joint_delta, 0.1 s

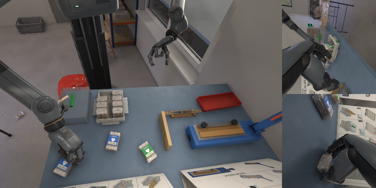R joints 46 69 -88 87 -3 -23 57, 629 -343 24, 32 -42 -85, 80 60 0, 46, tips 17 13 124, 26 75 125, 6 75 125, -13 40 66. L joints 27 98 -49 130 139 -28 -129, 446 209 154, 62 -28 -73, 42 91 1, 62, tips 17 -8 124, 27 -85 125, 6 -86 125, -13 -40 67. Torso joints 775. Camera 869 -224 617, -49 39 -78, 53 84 8

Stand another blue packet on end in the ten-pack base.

R500500500500500500500484t501513499i500497499m500496498r500500498 L500500500500500500500501t500500500i501500500m500500500r500500499
